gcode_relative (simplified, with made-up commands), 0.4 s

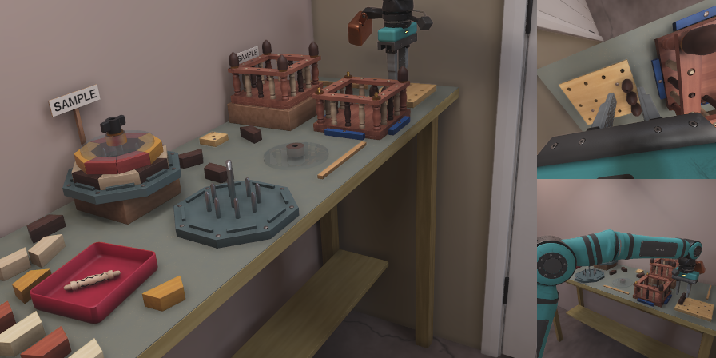R 805 -175 936, 0 0 -100, -18 98 0, 38. Camera -127 950 1324, 73 -55 -41, -63 -77 -9

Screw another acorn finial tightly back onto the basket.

G91 G1 X-0.1 Y-0.1 Z-0.5 A0.2 B0.2 C-0.1 S38.2
